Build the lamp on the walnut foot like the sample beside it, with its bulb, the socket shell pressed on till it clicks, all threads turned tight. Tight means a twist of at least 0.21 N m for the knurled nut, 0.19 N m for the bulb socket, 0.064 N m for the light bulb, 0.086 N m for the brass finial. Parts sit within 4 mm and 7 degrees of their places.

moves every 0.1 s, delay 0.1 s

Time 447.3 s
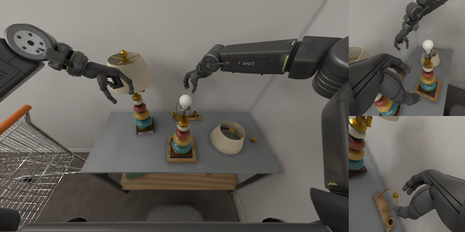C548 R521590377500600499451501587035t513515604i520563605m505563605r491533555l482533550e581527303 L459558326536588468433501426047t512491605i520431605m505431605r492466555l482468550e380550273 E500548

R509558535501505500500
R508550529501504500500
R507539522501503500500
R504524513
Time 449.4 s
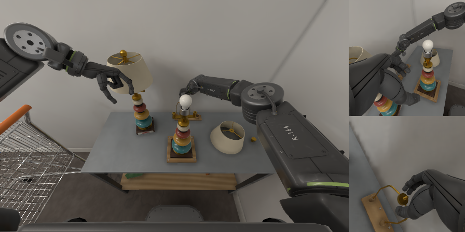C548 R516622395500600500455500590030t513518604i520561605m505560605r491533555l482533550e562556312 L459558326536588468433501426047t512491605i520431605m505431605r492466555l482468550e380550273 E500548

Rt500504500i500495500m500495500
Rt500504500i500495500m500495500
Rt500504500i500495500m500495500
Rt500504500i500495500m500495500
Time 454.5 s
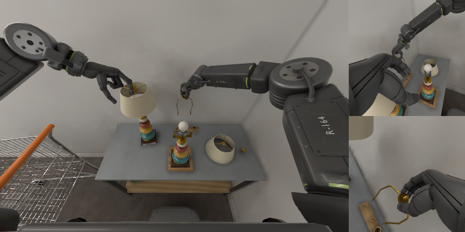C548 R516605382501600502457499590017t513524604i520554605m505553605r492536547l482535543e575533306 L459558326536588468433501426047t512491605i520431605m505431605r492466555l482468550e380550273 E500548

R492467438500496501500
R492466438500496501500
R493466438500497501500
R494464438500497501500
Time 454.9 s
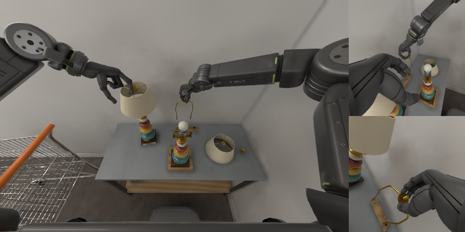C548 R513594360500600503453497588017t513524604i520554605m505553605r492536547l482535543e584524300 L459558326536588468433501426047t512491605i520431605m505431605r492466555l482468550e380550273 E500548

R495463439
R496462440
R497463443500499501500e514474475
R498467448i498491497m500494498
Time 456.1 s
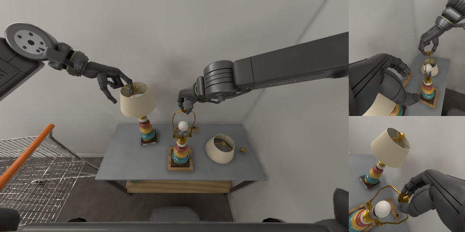C548 R511579331498600503452496587017t512524604i519554605m505553605r492536547l482535543e592512288 L459558326536588468433501426047t512491605i520431605m505431605r492466555l482468550e380550273 E500548

R501501499
R502504501
R502507501
R501508500
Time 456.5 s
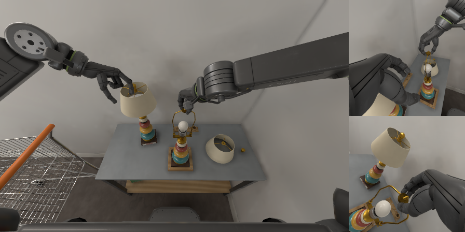C548 R511580332498600503452496587017t512524604i519554605m505553605r492536547l482535543e592513289 L459558326536588468433501426047t512491605i520431605m505431605r492466555l482468550e380550273 E500548

R501508499
R501507499
R501505499
hold
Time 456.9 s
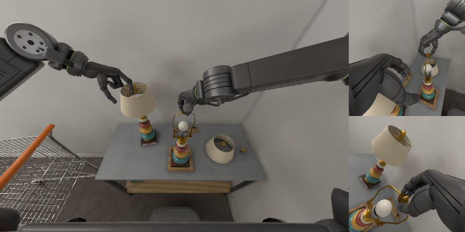C548 R511582332498600503452496587017t512524604i519554605m505553605r492536547l482535543e592514290 L459558326536588468433501426047t512491605i520431605m505431605r492466555l482468550e380550273 E500548

hold
hold
hold
R501504498
R501509498
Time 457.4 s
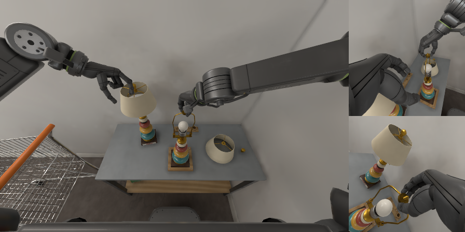C548 R511583332498600503452496587017t512524604i519554605m505553605r492536547l482535543e592514290 L459558326536588468433501426047t512491605i520431605m505431605r492466555l482468550e380550273 E500548

R501514498
R500515499
R500511499
Rt501511497i499493498m500495498
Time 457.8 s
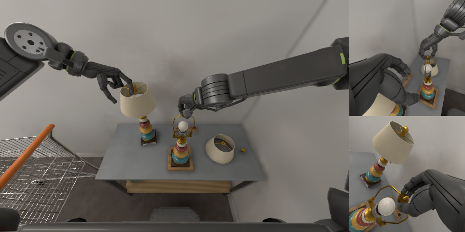C548 R511588332498600503452496587017t512524604i519554605m505553605r492536547l482535543e592517292 L459558326536588468433501426047t512491605i520431605m505431605r492466555l482468550e380550273 E500548

Rt500504499i500498499m500498499
Rt500499500i500501500m500501500
Rt500499500i500501500
Rt500499500i500502500m500502500
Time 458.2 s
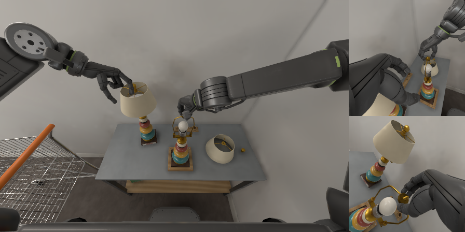C548 R511588332498600503452496587021t512522604i519555605m505554605r492536547l482535543e592517292 L459558326536588468433501426047t512491605i520431605m505431605r492466555l482468550e380550273 E500548

Rt500498500i500502500m500503500
R501499499t500494500i500506500m500507500r500500501l500500501
Ri500507500m500507500r500499504
Rr500499503l501498504
Rr500499506l500499503
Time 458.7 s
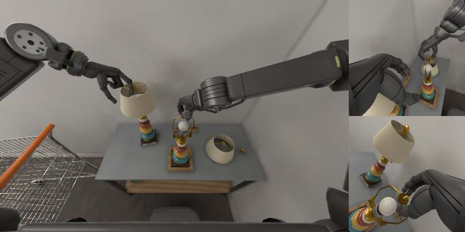C548 R511588332498600503452496587034t512516604i519562605m505562605r492535550l482534545e592517292 L459558326536588468433501426047t512491605i520431605m505431605r492466555l482468550e380550273 E500548

Rl501499504
Rl500499503
Rl501499502
Rr500500501l500500502
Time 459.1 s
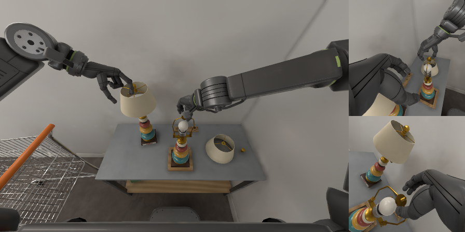C548 R511588332498600503452496587035t512515604i519563605m505563605r492534555l482533550e592517292 L459558326536588468433501426047t512491605i520431605m505431605r492466555l482468550e380550273 E500548

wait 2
Ri500501500
Rt500494501i499508501m500492496
Rt501485501i497517501m499481483
Rt500478500i495521499m500476467
Rt501480498i495517497m501484464
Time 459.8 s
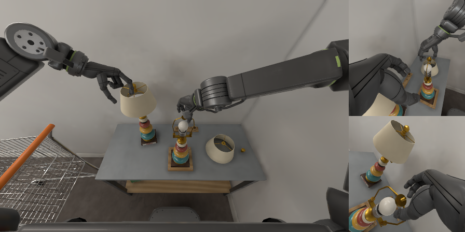C548 R511588332498600503452496587047t512501605i517580606m504542586r492534555l482533550e592517292 L459558326536588468433501426047t512491605i520431605m505431605r492466555l482468550e380550273 E500548

Rt500488498m501495477
Ri498503499m500499491
Rm500500497
hold
R501491498m500500499
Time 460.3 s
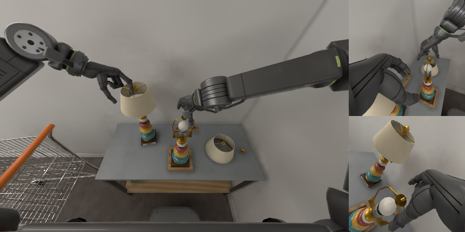C548 R511588332498600503452496587061t513490603i513589604m505537563r492534555l482533550e592517292 L459558326536588468433501426047t512491605i520431605m505431605r492466555l482468550e380550273 E500548

R502476498e501486490
R509472499500502501500t500505501i500495501e508486485
R522480502499503502500t500511501i500489501e519495482
R536501506498505503500t500512501i500489501e530511483
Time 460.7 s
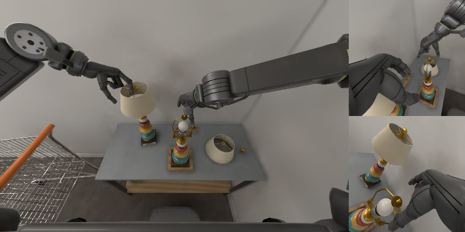C548 R512582332498600503452496588056t513493604i513585605m505537562r492534555l482533550e594514288 L459558326536588468433501426047t512491605i520431605m505431605r492466555l482468550e380550273 E500548

R546523509497505504500t500512500i500488500
R552540511497506505500t500512500i500487500e542544488
R553549510497507505500t500501500i500498500e543555487
R554552508497507504500t500507500i500494500m500500499r500500499l500500499e541557483
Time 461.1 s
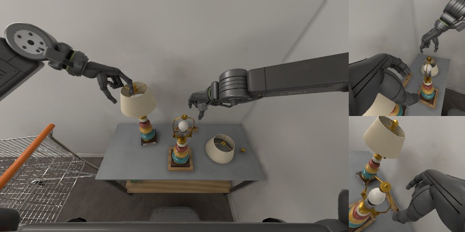C548 R525588335493600501457497590032t513508605i513569605m505537562r492534555l482533550e607525284 L459558326536588468433501426047t512491605i520431605m505431605r492466555l482468550e380550273 E500548

R554553506497508504500t500501500i500497500m500499500r500499500l501500500e537553478
R553553503497508504500t500503500i500496500m500500501e533550474
R553553502497509504500t500499500m500500501r500500501
R553553501497509503500t500506499i500493499m500500499r500500499l500500499e523539473
